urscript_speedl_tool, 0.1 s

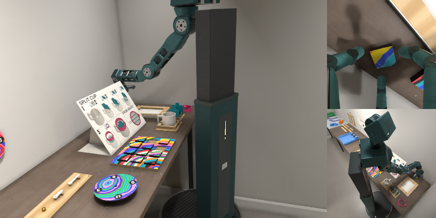R -319 557 1739, -3 100 3, -8 2 -100, 70, tips 0 -44 153, 37 22 153, -37 21 152. Base. Camera 602, -2 33 94, 100 6 0

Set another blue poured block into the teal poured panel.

speedl(in_tool([-0.002, 0.006, 0.008, 0.00, 0.00, 0.00]), a=5)
rq_move(134)
set_thumb([0.000, 0.000, 0.000])
set_index([0.000, 0.000, 0.000])
set_middle([0.000, 0.000, 0.000])
set_base([0.000, 0.000, 0.00])
